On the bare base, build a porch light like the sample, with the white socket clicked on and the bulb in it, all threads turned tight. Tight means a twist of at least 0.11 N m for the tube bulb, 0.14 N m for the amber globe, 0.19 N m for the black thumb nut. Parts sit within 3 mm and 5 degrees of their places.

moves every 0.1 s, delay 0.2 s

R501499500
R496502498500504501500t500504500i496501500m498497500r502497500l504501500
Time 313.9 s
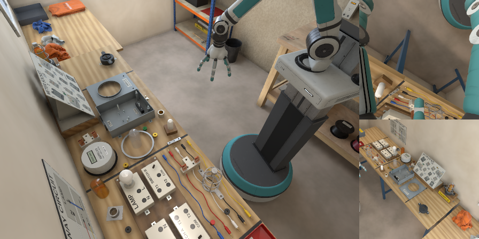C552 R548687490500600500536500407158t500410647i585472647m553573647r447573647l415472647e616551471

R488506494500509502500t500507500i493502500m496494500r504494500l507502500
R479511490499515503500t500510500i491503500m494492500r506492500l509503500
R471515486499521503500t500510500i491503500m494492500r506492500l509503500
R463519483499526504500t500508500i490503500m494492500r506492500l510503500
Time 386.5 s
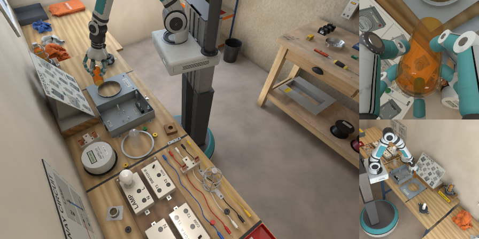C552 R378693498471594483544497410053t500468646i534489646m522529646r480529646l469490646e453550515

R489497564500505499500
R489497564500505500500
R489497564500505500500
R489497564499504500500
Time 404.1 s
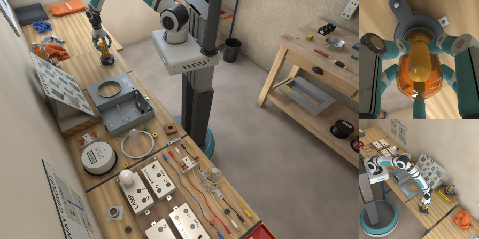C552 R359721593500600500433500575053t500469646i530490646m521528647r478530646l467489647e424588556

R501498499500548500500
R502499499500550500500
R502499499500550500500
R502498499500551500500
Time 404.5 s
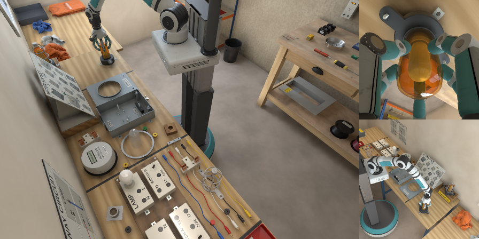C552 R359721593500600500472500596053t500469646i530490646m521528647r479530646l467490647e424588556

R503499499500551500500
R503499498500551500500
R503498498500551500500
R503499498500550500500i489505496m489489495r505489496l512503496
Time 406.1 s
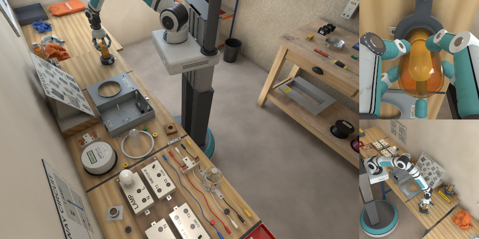C552 R359721594500600500597500475053t500468646i530485647m526525647r482531646l468492646e424589556

hold
hold
Rt501509496i487508494
R501499499500500500500
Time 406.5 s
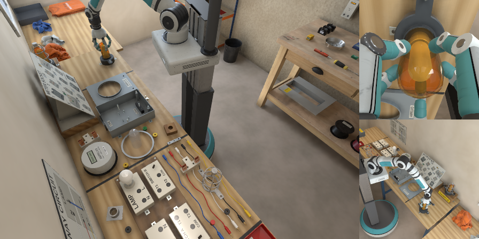C552 R359721594500600501597500477053t500468647i532491647m525525647r481531646l468490646e424589556

hold
hold
R501499499t501509497i487506495
hold
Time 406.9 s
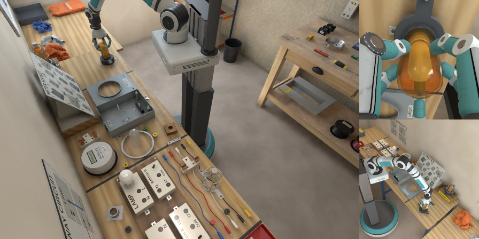C552 R359721594500600501598500479053t500468646i532492646m524526647r479530646l468490646e424589556

R501499498500503500500t501505498i493503497m492495497r501493498l508499497
R502499497500505500500t500501500i499500500m499500500r500499500l501500500
R503499496500506500500t500499500i501500500m500501500r500501500l500499500
Rr500501500l499499500
Rt500499500i500501500m499501500r499501500l499499500
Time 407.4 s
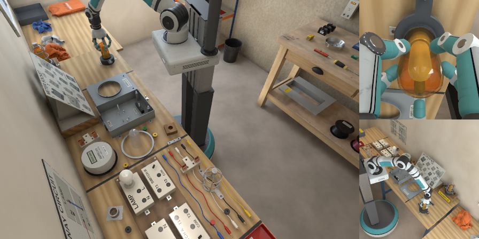C552 R359721594500600500597500476055t500467647i533491647m526526647r479530646l467490646e424589556

R502499498i500502499m499501499r499501500l498500500
Rt500496499i503501499m501504499r497504500l496499500
Rt500493499i504499499m499506499r497504500l495499500
Ri504498499m498506500r498502500
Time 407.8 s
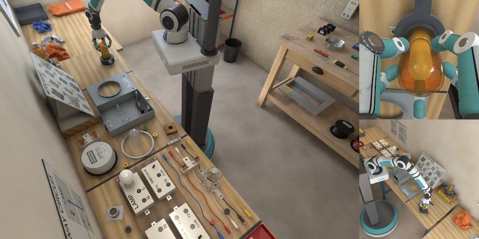C552 R359721593500600501596500473058t500465647i536490647m527528647r478531646l466489647e424589556

Rt500497500i502498500m498503500r499500500l498499500
Ri500498500r500499500
R501494500r501498500
R501483500500497500500m499499500r501499500
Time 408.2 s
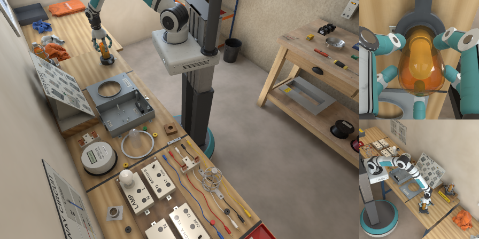C552 R359721593500600500596500473067t500459646i539488646m525533646r476534646l462488647e424589556

R502471499500494500500
R504459496500492500500
R511458486500489500500
R522465469500485500500
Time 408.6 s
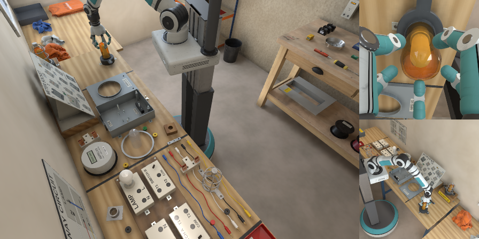C552 R360710593500600500598500480065t500459646i539487646m524532646r476533646l462487647e428582554

R533477454500482500500
R538487447500480500500
R539495445499479499500
R539499445499479499500
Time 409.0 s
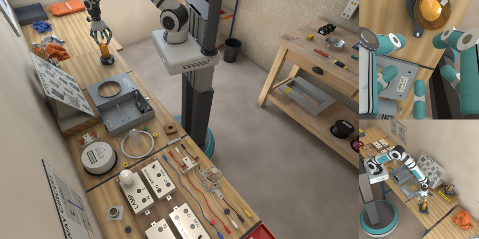C552 R369700578499600501600501502065t500459646i539487646m524532646r476533646l462487647e435569546

R539501445499479500500
R539501445500477500500
R538500445500476499500
R536500444499474499500
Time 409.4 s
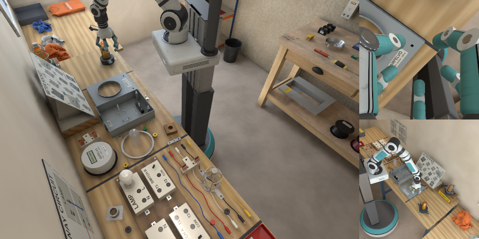C552 R386700555500600501594500534065t500459646i539487646m524532646r476533646l462487647e444557535

R533500443499472500500
R530500441499471500500
R528500440499469499500
R525500439499467499500
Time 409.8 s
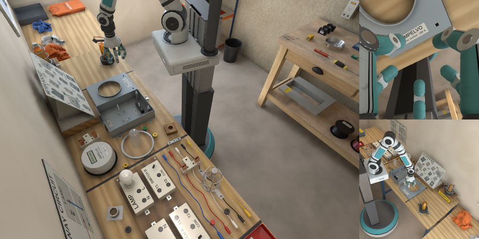C552 R400700530500600501573500568065t500459646i539487646m524532646r476533646l462487647e452551524

R522501438499465500500
R521501437499464500500
R521500437499464500500
R520500437499464499500
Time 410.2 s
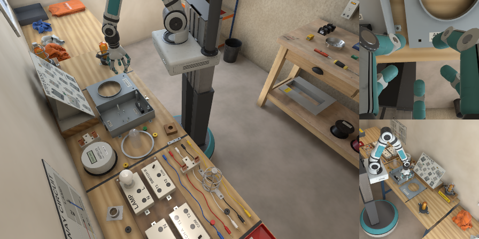C552 R412700500500600501525499597065t500459646i539487646m524532646r476533646l462487647e459548510

R520500437499464499500
R521500437499464500500
R525500439498464500500
R530500441498464499500
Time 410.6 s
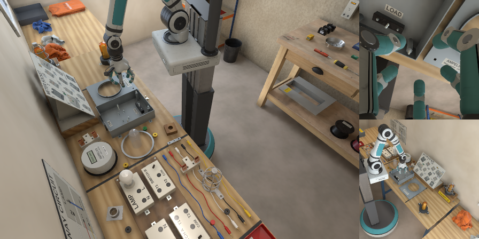C552 R420700476499600502478498598065t500459646i539487646m524532646r476533646l462487647e462548501

R535500444499465499500
R541500448499465499500
R546500453499465499500
R551500458499465499500
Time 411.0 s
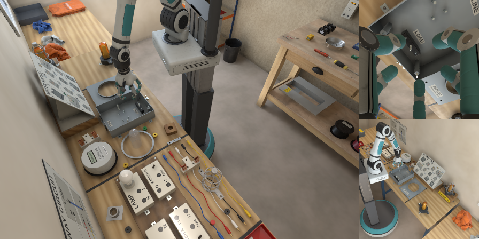C552 R436701449499600501427499568065t500459646i539487646m524532646r476533646l462487647e468549487

R554500461499465499500
R555500462499466499500
R555500463499467499500
R556501463499467499500
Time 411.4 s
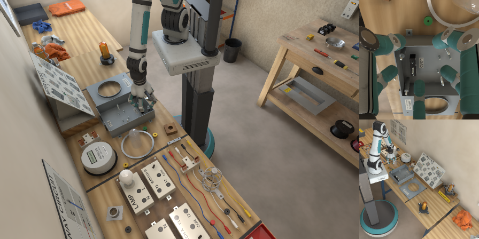C552 R459701431499600501403499523065t500459646i539487646m524532646r476533646l462487647e478550479

R555500462499468499500
R554500460500470499500
R552500457500471499500
R550501454500473499500
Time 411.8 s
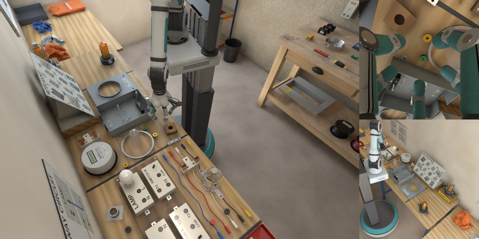C552 R479702418499600500402499481065t500459646i539487646m524532646r476533646l462487647e486552473

R547500452499475499500
R544500450499476499500
R542500449500478499500
R540500448500479499500
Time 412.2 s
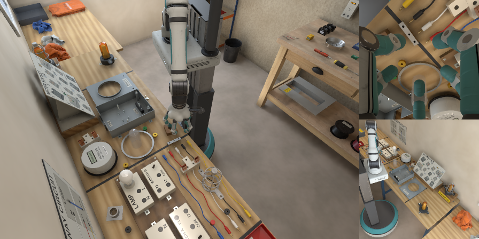C552 R503702395499600500420499441065t500459646i539487646m524532646r476533646l462487647e497561461

R539500447499480499500
R538500448499481499500
R537500450499482499500
R534500454499484500500
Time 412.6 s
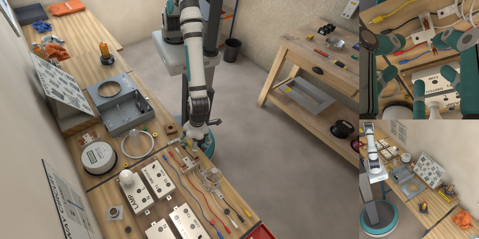C552 R518702374500600501438500421065t500459646i539487646m524532646r476533646l462487647e503570452

R530500460499486500500
R524500467499488499500
R519500474499491499500
R514500481499494500500
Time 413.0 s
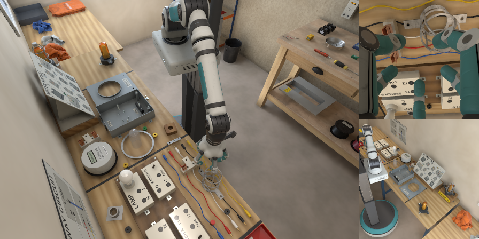C552 R532703355500600501458500409065t500459646i539487646m524532646r476533646l462487647e510586442

R509499488499496500500
hold
hold
hold
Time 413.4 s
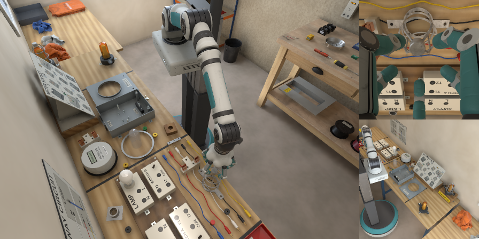C552 R538703347500600500466500406065t500459646i539487646m524532646r476533646l462487647e514596437

hold
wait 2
R499500502
R498500503
hold
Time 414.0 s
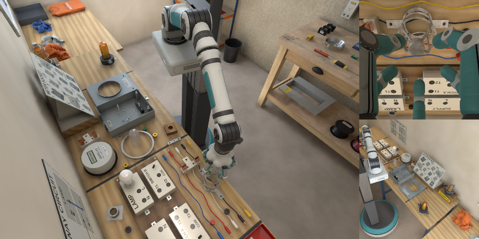C552 R537703348500600500466500406065t500459646i539487646m524532646r476533646l462487647e514596437

hold
hold
R500506502t500502500i499501500m499499500r501498500l502501500
R500513503t500505500i495502500m497496500r503495500l506502500
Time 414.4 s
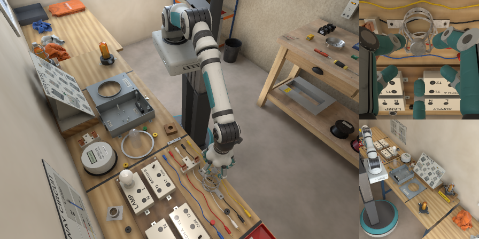C552 R537703348500600500466500406065t500459646i539487646m524532646r476533646l462487647e513596438

R500518503t500508500i492503500m495493500r505493500l509503500
R499520503t500504500i491503500m497497500r503496500l505502500
R499517502t500504500i496501500m497496500r503496500l505502500
R500511502m499499500r501499500l501500500
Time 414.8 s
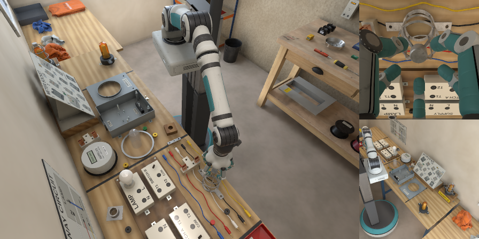C552 R537711349500600500466500406052t500466646i532490646m520527646r480527646l469490647e514599436

R500505502t500503499i497501498m497496498r503496498l505502498
Rt500500501i499500500m500499500r500499500l501500500
Rt500499500i501500500
Rt500502499i497501499m498497499r502497499l504501499
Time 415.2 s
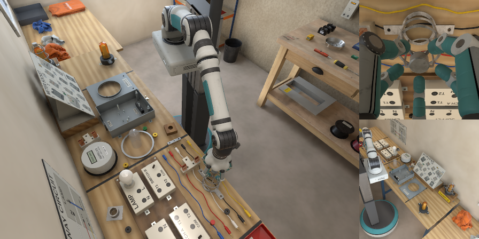C552 R537714349500600500466500406046t500468646i529491645m518525646r482525646l472491646e514601436

Rt500502500i500500501m500500501r500500501l501500500
Rt500504501i497501501m498498501r502497501l504501501
Rt500503501m498498501r502498501l503501501
Rt500505500i496501500m497496500r503496500l504501500
Rt500505500i495501500m497496500r504495500l505502500
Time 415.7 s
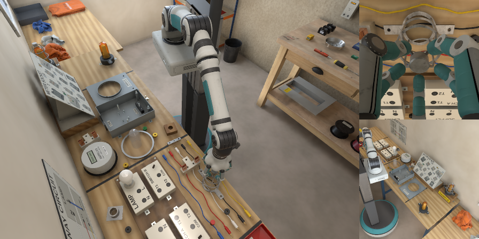C552 R537714349500600500466500406041t500471647i528491647m517523647r483523647l475492647e514601436

Rt500505500i495501500m497496500l505502500
Rt500505500i495502500m497496500r503496500l505502500
Rt500505500i495502500m497496500r504495500l505502500
Rt500505500i495502500m497496500r504495500l506502500
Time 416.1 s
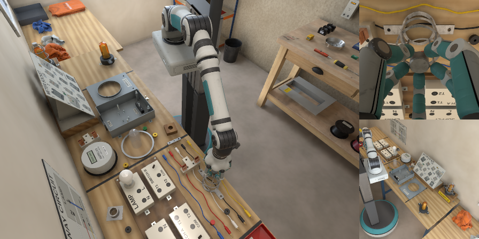C552 R537714349500600500466500406031t500477647i523492647m514519647r486519647l479493647e514601436

Rt500505500i495502500m496495500r501499500l500500499
Rt500503498i495502497m496495497r504494496l506502496
Rt500509494i487504492m491488491r509487491l515505491
R499499501t500511493i484505490m490486489r512484489l518506490
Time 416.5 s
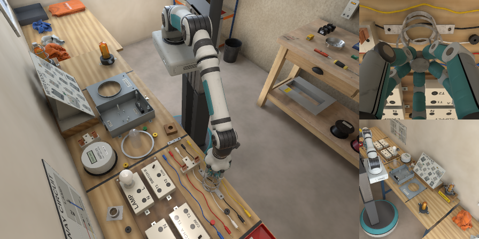C552 R537714349500600500466500406025t500480648i520494648m512517648r488517648l481494647e514601436

Ri485505491m491487491r511486490
R499497501
R500490501l516506492
R500480501500501500500r510486491
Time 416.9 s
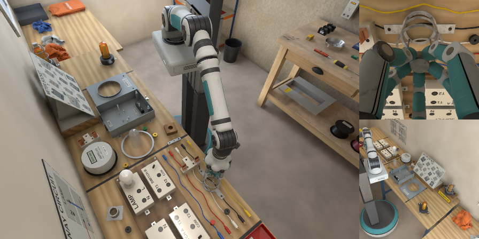C552 R537714349500600500466500406022t500481646i519493646m512516646r489515647l483494646e514601436

R500468501500502500500
R498458503500503500500t500511494i484506491m489487491r511485490l517506490
R494448508500504500500t500513493i482507489m488485489r512483488l519507488
R488446517500506500500t500514492i480507488m487483488r513482487l521508487
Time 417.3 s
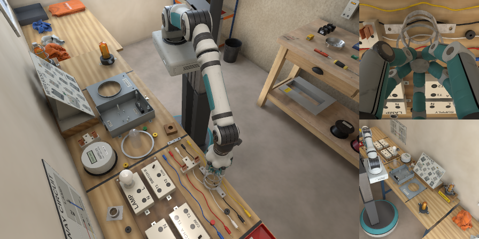C552 R537702349500600500464500407022t500481646i519493646m512516646r489515647l483494647e513594438

R478456531500507500500t500515492i479507487m486482487r514481486l521508486
R468469544501508500500
R462481551501509500500
R460489553501510500500
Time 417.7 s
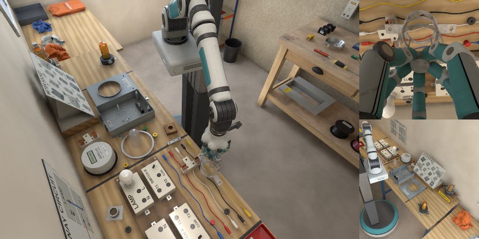C552 R528684361500600499454500411022t500482646i519494646m512516646r489515647l483494646e508573450

R460494554501511500500
R460494554500511500500
R460494553500512500500
R459494553501512501500
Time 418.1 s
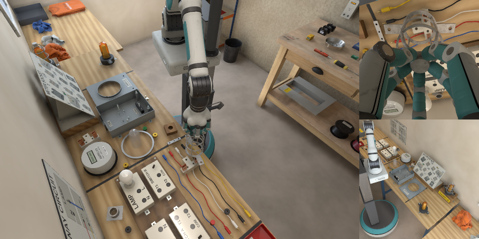C552 R511680383501600499441500419022t500482646i519494646m512516646r489515647l483494646e500557466

R457495551501514501500
R455495549501515500500
R453494547501517500500
R451494545501519501500
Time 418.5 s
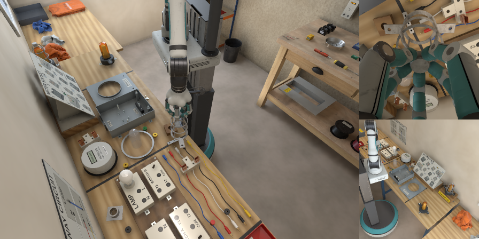C552 R495679403500600499428500431022t500482646i519494646m512516646r489515647l483494646e494550478

R448494541500520501500
R446494539500522501500
R445494538501523500500
R445495537501524500500i480508487m486482486l521508487
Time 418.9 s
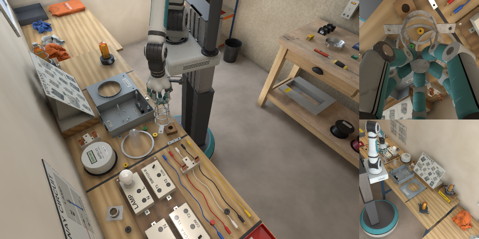C552 R474677421500600499411500454022t500482646i519494646m512516646r489515647l483494646e489544493

R444495536501525501500
R444494537501526501500
R446494540501526501500
R449494544501526501500
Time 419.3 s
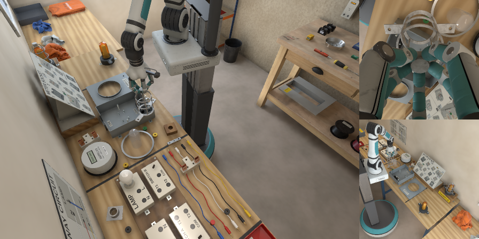C552 R448674439501600500400501494022t500482646i519494646m512516646r489515647l483495646e485542504

R454494548501526501500
R458494552501526501500
R464494556501526501500
R469494560501527501500
